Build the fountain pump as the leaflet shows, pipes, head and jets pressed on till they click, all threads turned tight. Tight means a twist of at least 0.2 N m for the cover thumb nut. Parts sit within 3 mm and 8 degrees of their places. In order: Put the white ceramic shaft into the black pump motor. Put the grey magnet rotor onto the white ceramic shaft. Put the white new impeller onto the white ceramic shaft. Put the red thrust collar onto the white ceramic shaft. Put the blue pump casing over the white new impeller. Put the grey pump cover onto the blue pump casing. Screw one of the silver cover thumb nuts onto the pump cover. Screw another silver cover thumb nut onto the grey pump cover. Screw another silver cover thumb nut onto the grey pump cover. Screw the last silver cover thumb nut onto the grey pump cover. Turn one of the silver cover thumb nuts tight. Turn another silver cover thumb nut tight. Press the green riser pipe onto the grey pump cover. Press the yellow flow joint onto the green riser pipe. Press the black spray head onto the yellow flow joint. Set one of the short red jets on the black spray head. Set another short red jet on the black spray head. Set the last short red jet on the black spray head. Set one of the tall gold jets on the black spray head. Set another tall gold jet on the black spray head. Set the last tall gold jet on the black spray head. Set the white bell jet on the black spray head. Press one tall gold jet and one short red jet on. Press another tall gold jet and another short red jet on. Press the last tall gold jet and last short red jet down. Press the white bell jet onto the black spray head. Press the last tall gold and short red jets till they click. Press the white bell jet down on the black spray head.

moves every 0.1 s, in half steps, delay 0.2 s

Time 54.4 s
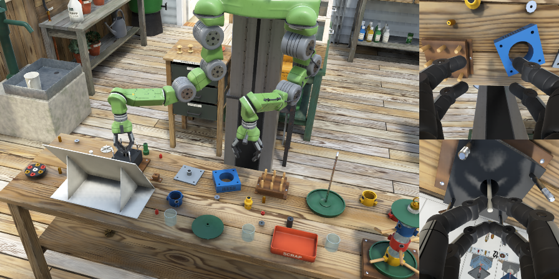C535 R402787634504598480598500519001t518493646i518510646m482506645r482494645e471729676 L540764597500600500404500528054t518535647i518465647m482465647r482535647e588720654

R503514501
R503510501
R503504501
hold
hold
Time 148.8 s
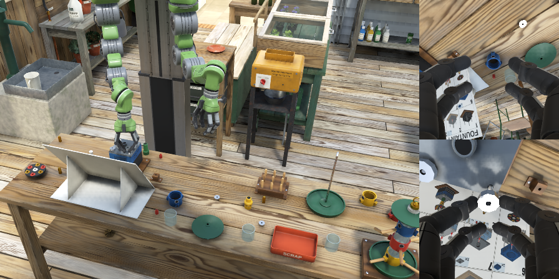C535 R409776620501598482600500507022t518481647i518519647m482512645r482489645e387729705 L495738608484598487562500421043t518530646i518470647m482471646r482530647e482705684

R499508503
R499508503
R499508503
R499508503
R499506503
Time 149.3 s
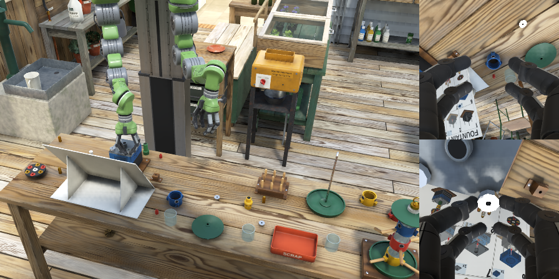C535 R409779620501598482600500507022t518481647i518519647m482512645r482489645e387729705 L495738608484598487562500421043t518530646i518470647m482471646r482530647e482705684

R499504503
R499502503
hold
hold
R499500503497500499500t500503499i500497499
R498502505496500500500t501500500i500499500
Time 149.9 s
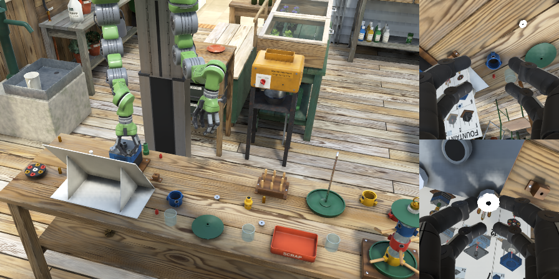C535 R409780620501598482600500507021t518481647i518518646m482512645r482489645e387730705 L495738608484598487562500421043t518530646i518470647m482471646r482530647e482705684

Rt500499500i500501500m500501500r500499500
R498502507t500498500i500502500m500502500r500498500
R498500516t500498500i500502500m500503500r500497500
R494498524t500497500i500503500m500504500r500496500
R479498519i500502500m500505501r500494501
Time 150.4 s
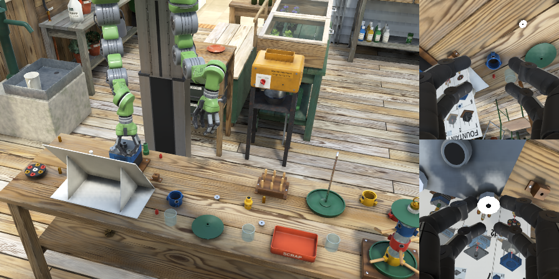C535 R409780622501598480600500507026t518478647i518521647m482515645r482486645e387731708 L495738608484598488562500421043t518530646i518470647m482471646r482530647e482705684

R467498504t500499500m500506501r500494501
R479498485r500494502
R498498467m500503501 L498498501
R496498457i500492499
R493500460i500489498
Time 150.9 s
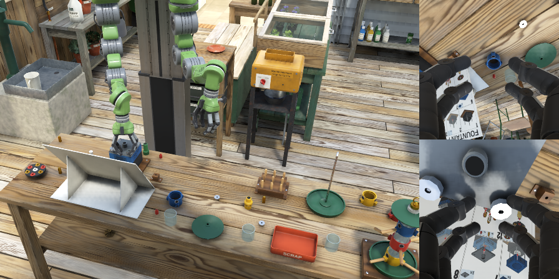C535 R406780621502598480600500507038t518477647i518531648m482521646r482479646e386731707 L495738609484598487562500421043t518530646i518470647m482471646r482530647e482705684

R524500484i500488497
R559498514i500491498
R543496535i500499500m500501500
R510496543i500503501
R504498548t501504499
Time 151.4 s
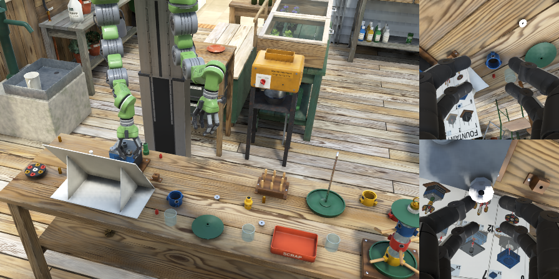C535 R413780618501598480600500507029t518474648i518519646m482521646r482478647e389729704 L495738608484598488562500421043t518530646i518470647m482471646r482530647e482705684

R504500543t501508498
R472500517t501511497
R438500490t500508497
R455498472t500501500
R488498464t500498501
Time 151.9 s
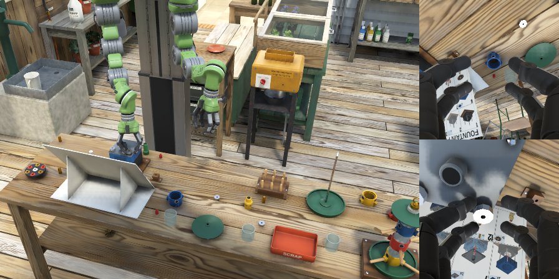C535 R406780624502598480600500507028t519480645i518524647m482522646r482478647e386733710 L495738608484598487562500421043t518530646i518470647m482471646r482530647e482705684

R493498455
R493500460i500491498
R525498486t500499500i500489498
R560498515
R545498534i500499500r500499500
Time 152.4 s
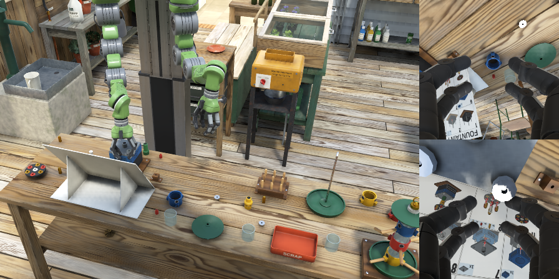C535 R408780616501598481600500507028t519478647i518523646m482522646r482478647e387729702 L495738608484598488562500421043t518530646i518470647m482471646r482530647e482705684

R510496543
R502498549i500502500
R505500545t501508498
R473498519t500510498
R438498490t500508498
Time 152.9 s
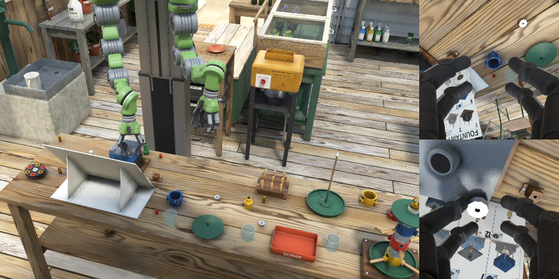C535 R413780625501598480600500507032t519473647i518522646m482522646r482477647e388732710 L494738608484598487562500421043t518530646i518470647m482471646r482530647e482705684

R454500471t500501500
R488500464t500498501
R494498457
R491500461i500491499
R525500486i500489499
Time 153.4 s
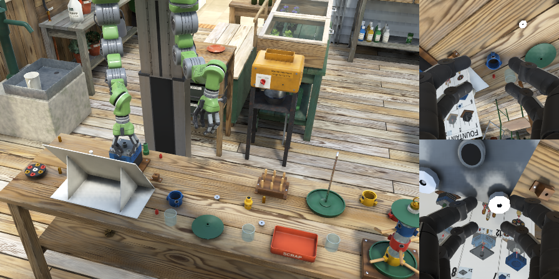C535 R406780619502598481600500507036t519478647i518530647m482522646r482477647e386730705 L495738608484598487562500421043t518530646i518470647m482471646r482530647e482705684

R562498515
R545496534i500499500
R510496541
R502500549i500502500
R505500545t501508498
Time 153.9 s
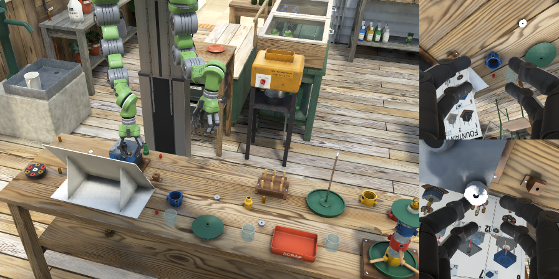C535 R412780620501598479600501507034t518471648i518521646m482522646r482477647e389730706 L495738608484598487562500421043t518530646i518470647m482471646r482530647e482705684

R474498521t501510497
R439498492t500508497
R454500471t500501500
R487500462t500498501
R494498457
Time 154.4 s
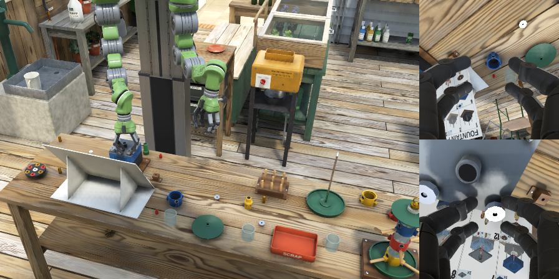C535 R406780622502598481600499507034t519479646i518529647m482522646r482477647e385732709 L495738608484598487562500421043t518530646i518470647m482471646r482530647e482705684

R492500462i500491499
R525500486i500489498
R562498515
R545496534i500499500
R508496542
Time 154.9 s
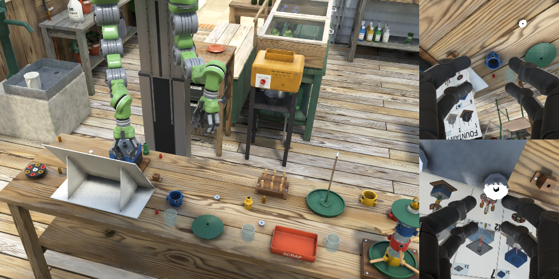C535 R413780617501598480600500507028t519476647i518520646m482522646r482477647e389729703 L494738608484598488562500421043t518530646i518470647m482471646r482530647e482705684

R502500549i500502501
R505500545t501508498
R473498519t500510498i500501500
R438500490t500508498
R455500472t500501500
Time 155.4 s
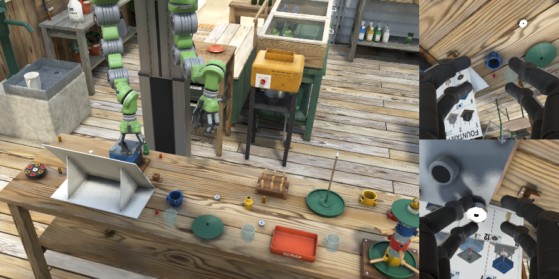C535 R411780626501598480600500507028t519478646i518522647m482522646r482477647e387733711 L495738608484598487562500421043t518530646i518470647m482471646r482530647e482705684

R488500464t500498501
R493498455
R486498458i500491498
R487498477t500499500i500489498
hold
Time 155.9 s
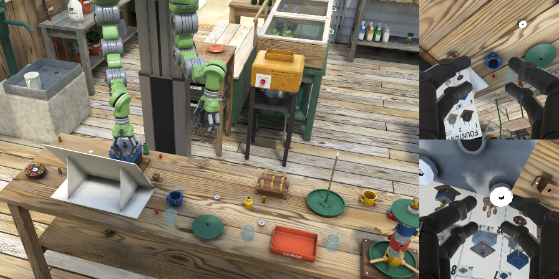C535 R405780616501598481600500507032t519478647i518527647m482522646r482477647e386729703 L495738608484598487562500421043t518530646i518470647m482471646r482530647e482705684

R498498505i500499500
hold
Ri500502501
hold
Ri500502500
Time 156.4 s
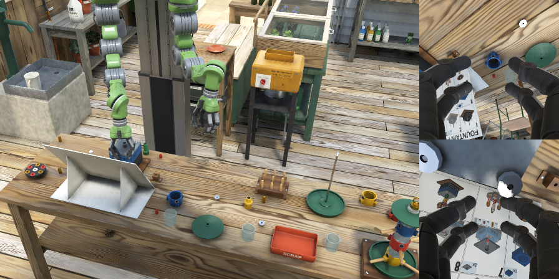C535 R404780615501598480600500507028t519477647i518521646m482522646r482477647e386729702 L495738608484598487562500421043t518530646i518470647m482471646r482530647e482705684

R501500502i500501500
hold
R499498503
hold
hold
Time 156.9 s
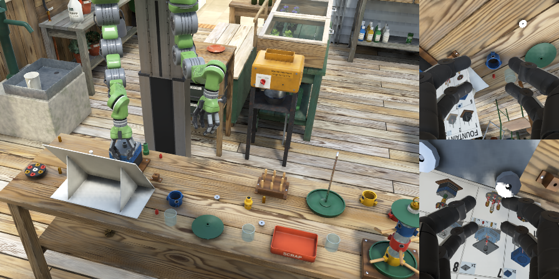C535 R404780615501598480600500507029t519477647i518523647m482522646r482477647e386729702 L495738608484598487562500421043t518530646i518470647m482471646r482530647e482705684

R537498513
R569498523
R547498533
R509498539
R502502549t501506499
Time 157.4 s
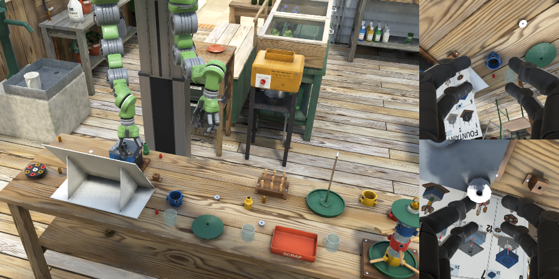C535 R413780618501598479600501507034t518472648i518523647m482522646r482477647e389729704 L495738608484598488562500421043t518530646i518470647m482471646r482530647e482705684

R503500546t501510498
R473500523t501512497
R441498491t500510497
R454500471t500501500
R487500462t500498501
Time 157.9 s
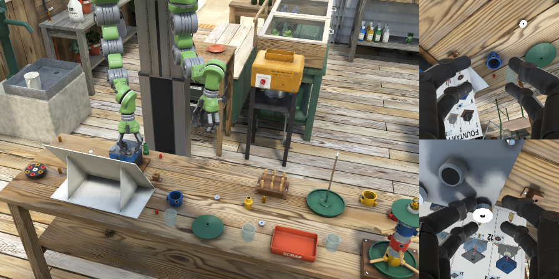C535 R406780624502598480600500507027t519481645i518524647m482522646r482477647e386733710 L495738609484598487562500421043t518530646i518470647m482471646r482530647e482705684

R494498457t500497501i500496499
R492498462i500492498
R525498486i500490498
R562498515i500494499
R545496534i500499500
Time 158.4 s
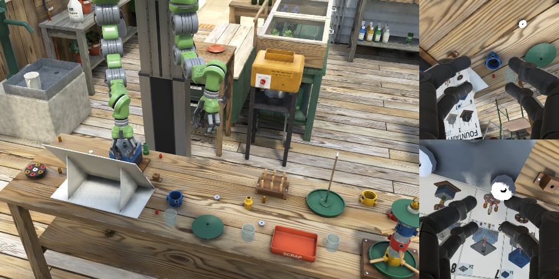C535 R408781616501598481600500507028t519478647i518522646m482522646r482477647e387729702 L495738608484598488562500421043t518530646i518470647m482471646r482530647e482705684

R510496541i500502500
R502500551
R505500547t501509498
R474500521t500512497
R438498490t500509498
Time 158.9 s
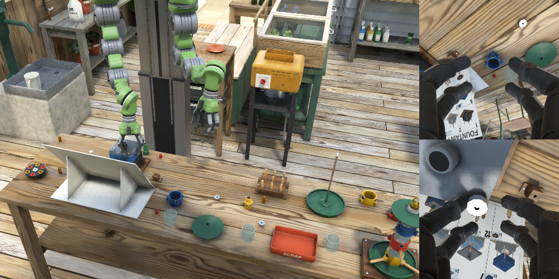C535 R413780625501598480600500507034t519473648i518522646m482522646r482477647e388732710 L494738608484598487562500421043t518530646i518470647m482471646r482530647e482705684

R453500473t500501500
R488500464t500498501
R494498457t500497501i500496500
R491500461i500492499
R525498486i500490499
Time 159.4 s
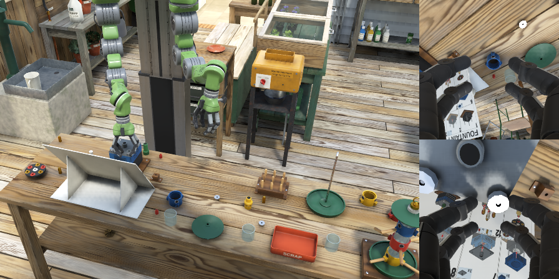C535 R406780617501598480600500507035t519478647i518529647m482522646r482477647e386730705 L495738608484598487562500421043t518530646i518470647m482471646r482530647e482705684

R562498515
R545496534i500499500
R510496541i500502500
R502500549
R505500547t501509498
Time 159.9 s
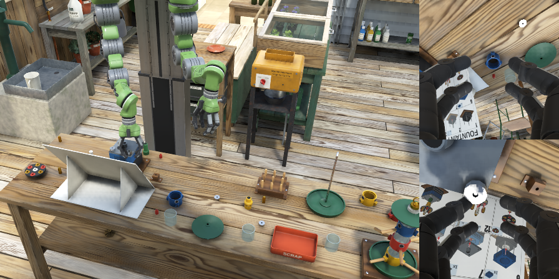C535 R413780620501598479600501507035t518470648i518521646m482522646r482477647e389731706 L495738608484598488562500421043t518530646i518470647m482471646r482530647e482705684

R474500521t501512497
R438498490t500510497
R455500472t500501500
R488500464t500497501
R494498457i500496500
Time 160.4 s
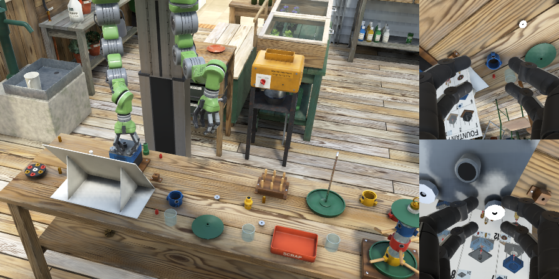C535 R406780623502598480600500507029t519481646i518526647m482522646r482477647e385732709 L495738608484598487562500421043t518530646i518470647m482471646r482530647e482705684

R492500462i500492499
R525498486i500490498
R562498515i500494499
R545496534i500499500
R510496543i500501500
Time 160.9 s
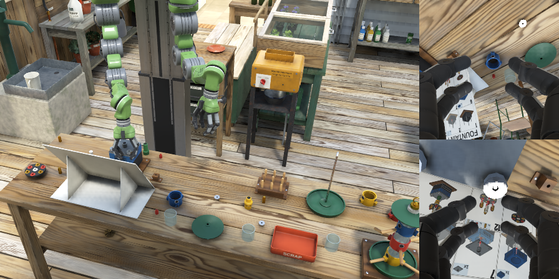C535 R412781617501598481600500507027t519478647i518521646m482522646r482477647e389729703 L494738608484598488562500421043t518530646i518470647m482471646r482530647e482705684

R502500549
R505500545t501509498i500501500
R474500521t500512497
R439498492t500510498
R454500471t500501500
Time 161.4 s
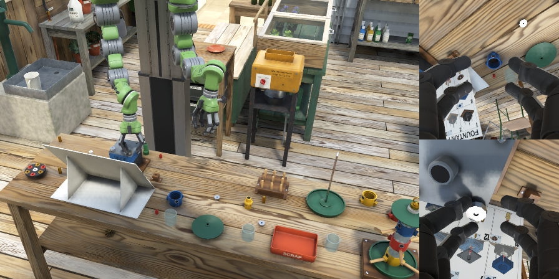C535 R411780626501598480600500507028t519478646i518522646m482522646r482477647e387733711 L495738608484598487562500421043t518530646i518470647m482471646r482530647e482705684

R487500462t500497501
R494498457
R492500462i500492499
R525498486i500490499
R562498515i500494499
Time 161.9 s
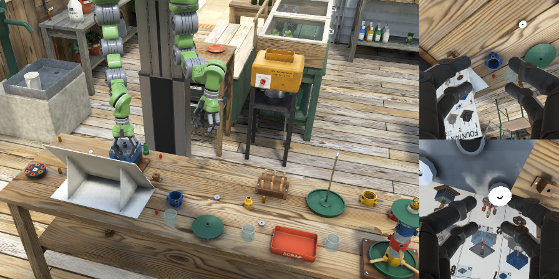C535 R406780616501598481600500507030t519478647i518524647m482522646r482477647e386729703 L495738608484598488562500421043t518530646i518470647m482471646r482530647e482705684

R545496534i500499500
R510496541i500502500
R502502551i500502500
R504502550t502509498
R473500525t502513497
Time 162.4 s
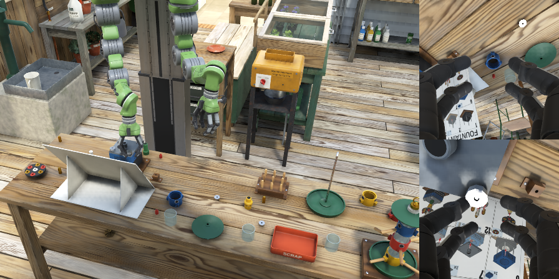C535 R413780622501598479600500507038t517468648i518522647m482522646r482477647e388732708 L495738607484598488562500421043t518530646i518470647m482471646r482530647e482705684

R439496492t501511497
R455500472t500501500
R487502462t499498501
R493500455t499497501
R486498458i500491499
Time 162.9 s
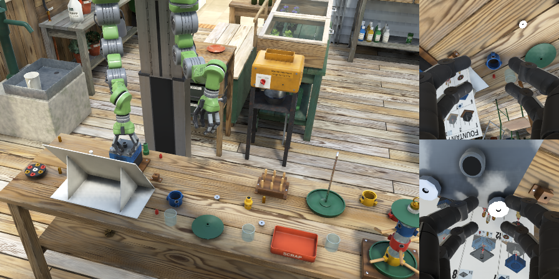C535 R406781621502598481600500507034t519479646i518530648m482522646r482477647e386731707 L495738608484598487562500421043t518530646i518470647m482471646r482530647e482705684

R488498479i500490498
Ri500495499
Ri500499500
R500496504i500502500
hold
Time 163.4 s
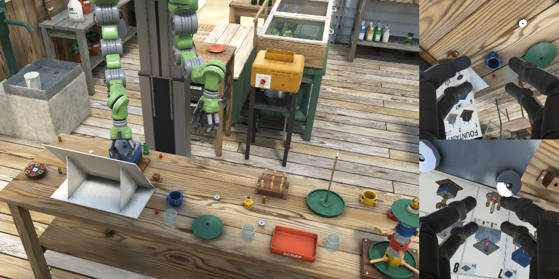C535 R404780615501598480600500507027t518478647i518521646m482522646r482477647e386729702 L495738608484598487562500421043t518530646i518470647m482471646r482530647e482705684

hold
R539500511i500501501
R569498523
R545496534
R507496540i500499500
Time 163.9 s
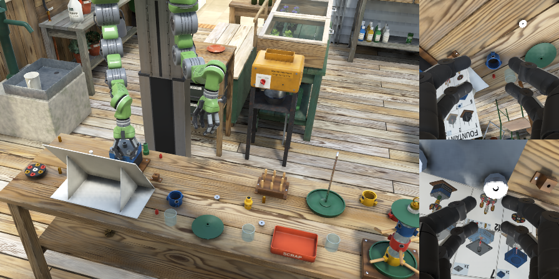C535 R413780617501598480600500507032t518475647i518523647m482522646r482477647e389729703 L495738608484598488562500421043t518530646i518470647m482471646r482530647e482705684

R502502549
R504502548t502509498
R474500527t502513497
R440498493t501512497
R455500472t500501500
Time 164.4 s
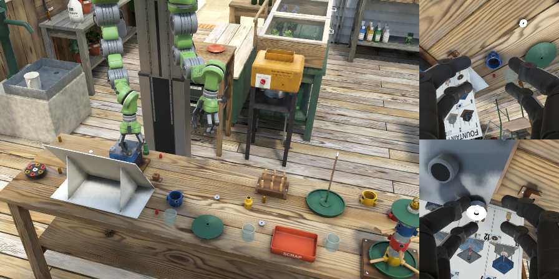C535 R411780625501598479600500507029t519478646i518523647m482522646r482477647e387733711 L495738608484598487562500421043t518530646i518470647m482471646r482530647e482705684

R487500462t499497501
R493498455i500496499
R491498461i500492498
R525498488i500490497
R562498517i500495499
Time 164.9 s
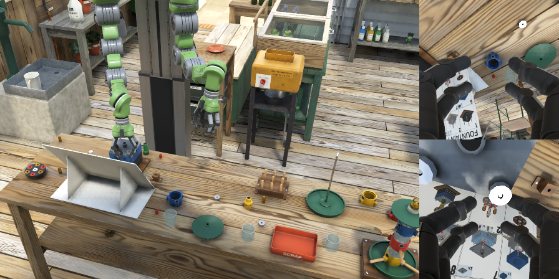C535 R406780616501598481600500507031t518478646i518525647m482522646r482477647e386729703 L495738608484598488562500421043t518530646i518470647m482471646r482530647e482705684

R545496534i500499500
R510496541i500502501
R502502549
R504502548t502509498
R473500523t502513497
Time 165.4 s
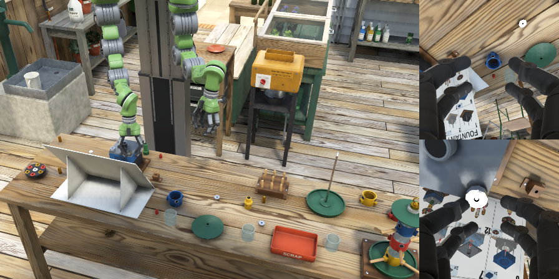C535 R413780622501598479600500507038t517468648i518522647m482522646r482477647e388732708 L495738608484598488562500421043t518530646i518470647m482471646r482530647e482705684

R440498493t501511497
R455500472t500501500
R487500462t500498501
R493498455t500497501i500496499
R486498458i500491498
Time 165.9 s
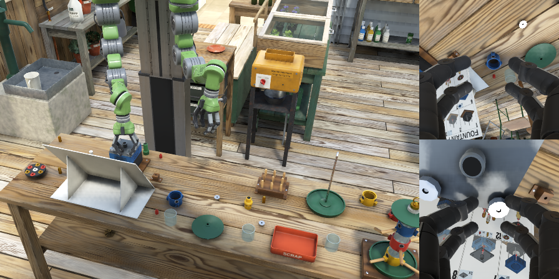C535 R406781621502598481600500507035t519479646i518530648m482522646r482477647e386731707 L495738608484598487562500421043t518530646i518470647m482471646r482530647e482705684

R488498479i500490498
hold
Ri500499500
R500496504i500501500
hold
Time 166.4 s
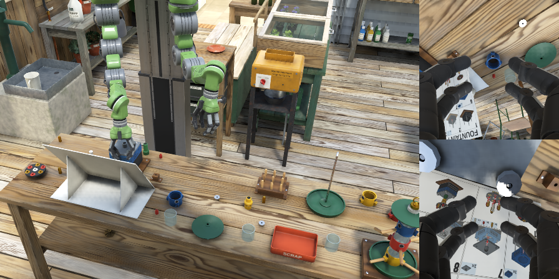C535 R404780615501598480600500507027t519478646i518521646m482522646r482477647e386729702 L495738608484598487562500421043t518530646i518470647m482471646r482530647e482705684

Ri500502500
R511500500t500494500i500508501m500506500r500495500
R529498504t500489500i500514500m500511500r500489499
R533486507t500489500i500512500m500512500r500489500
R517468506498502501500i500507500m500508500
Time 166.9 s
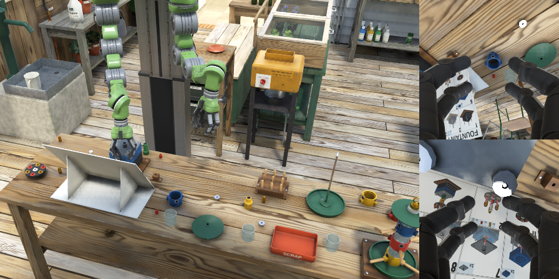C535 R407780615501598480600500507040t519472647i518528647m482527646r482473647e387729702 L495738608484598488562500421043t518530646i518470647m482471646r482530647e482705684

R502446506498512501500
R494426507499526498500
R490438508501536497500
R489480511502544499500
R491512510501542502500
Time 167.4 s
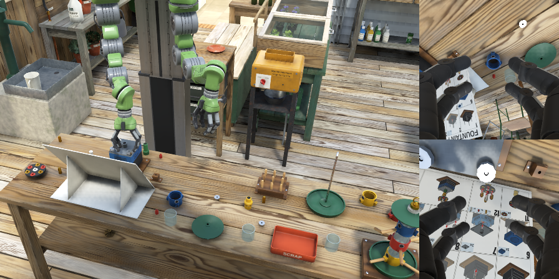C535 R408766617498598480599499485053t519465646i518535647m482535646r482466647e389726701 L495738608484598487562500421043t518530646i518470647m482471646r482530647e482705684

R494518507501530502500
R495512504500516500500
R497506503500506500500
hold
hold
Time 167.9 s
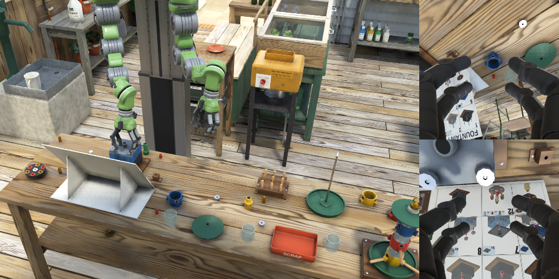C535 R407770617493598481594500466053t519465646i518535647m482535646r482466647e390727701 L495738608484598487562500421043t518530646i518470647m482471646r482530647e482705684

hold
hold
R497498503
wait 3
B500502500
B501505500
B502509500
B503514500
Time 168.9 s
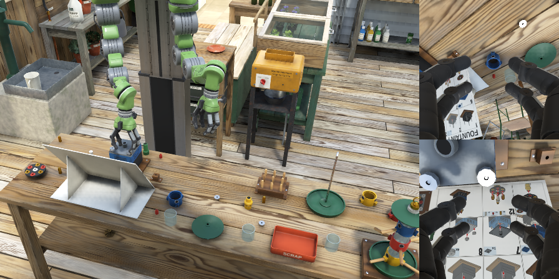C535 R408770617493598481594500466053t519465646i518535647m482535646r482466647e390727701 L495738608484598487562500421043t518530646i518470647m482471646r482530647e483705684

R503498501 B504519500
B505524500
B506528500
B507532500
B508536500
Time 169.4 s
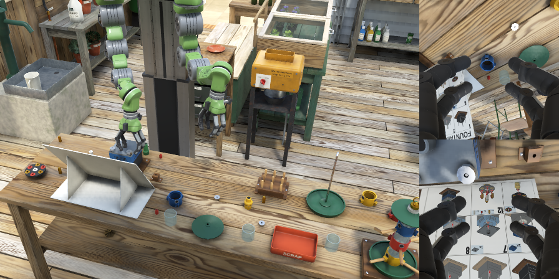C535 R416770613493598481594500466053t519465646i518535647m482535646r482466647e400726696 L504738603484598487562500421043t518530646i518470647m482471646r482530647e493705678

B508540500
B509543500
B510547500
B511549500
B511552500
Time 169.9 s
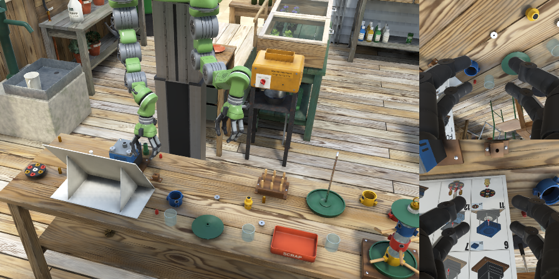C535 R436770602493598481594500466053t519465646i518535647m482535646r482466647e421726685 L523738593484598487562500421043t518530646i518470647m482471646r482530647e513705668

B511554500
B512557500
B513559500
B513559500
B513560500
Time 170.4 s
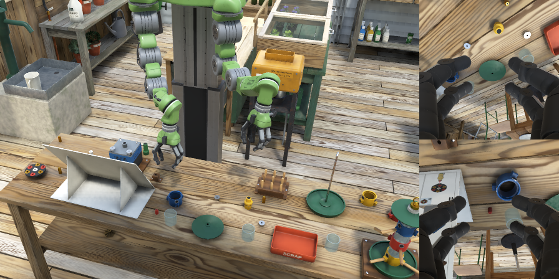C535 R462770588493598481594500466053t519465646i518535647m482535646r482466647e448726670 L550738578484598487562500421043t518530646i518470647m482471646r482530647e540705653

B513561500
B513561500
B512560500
B512559500
B512559500
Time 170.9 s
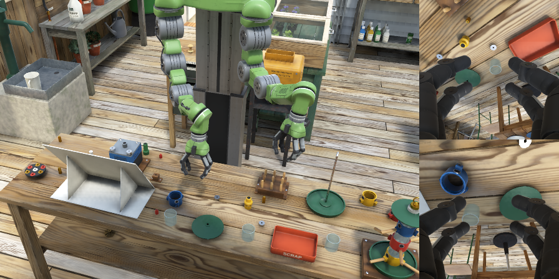C535 R495770570493598481594500466053t519465646i518535647m482535646r482466647e478727654 L583738560484598488562500421043t518530646i518470647m482471646r482530647e570705637

B512557500
B512555500
B512554500
B511551500
B510548500
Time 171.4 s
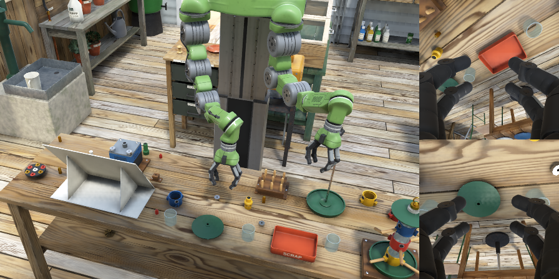C535 R523770555493598481594500466053t519465646i518535647m482535646r482466647e506727639 L611738546484598487562500421043t518530646i518470647m482471646r482530647e598705622

B509545500
B509541500
B508537500
B507533500
B506530500
